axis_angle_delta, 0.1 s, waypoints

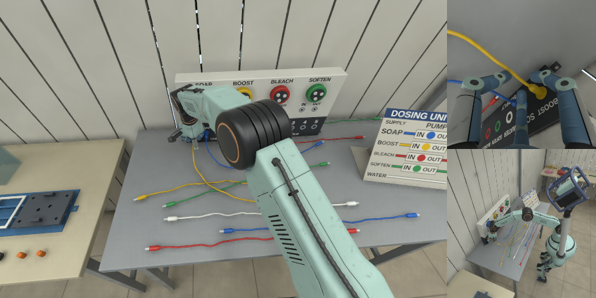R 638 265 65, 21 0 -98, 96 17 21, 34, tips 0 -27 147, 21 12 147, -20 12 147. Base. Head -6 49. Camera 50 202 676, 66 -7 -75, -10 -99 0

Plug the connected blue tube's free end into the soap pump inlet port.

position: 0.0 0.0 0.0; gripper: 3.1; thumb: 0.0 0.4 0.0; index: 0.0 0.0 0.0; middle: 0.0 0.0 0.0
base: 0.0 0.0 0.0
head: -0.9 -0.2
